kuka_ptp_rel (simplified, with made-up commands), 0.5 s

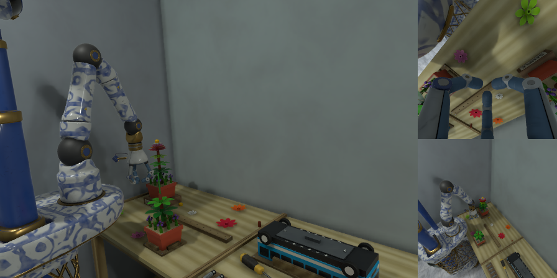R joints -8 12 -8 142 2 26 -7, 338 -3 192, -1 -1 -100, 100 9 -1, 18, tips 0 -17 133, 14 8 132, -15 8 132. Torso joints 577. Base. Camera -552 -942 599, 83 53 -18, 53 -85 -6

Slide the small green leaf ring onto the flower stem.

PTP_REL {A1 -14.28, A2 14.91, A3 4.09, A4 -5.91, A5 2.04, A6 -8.91, A7 13.09}
GRIP(18.6)
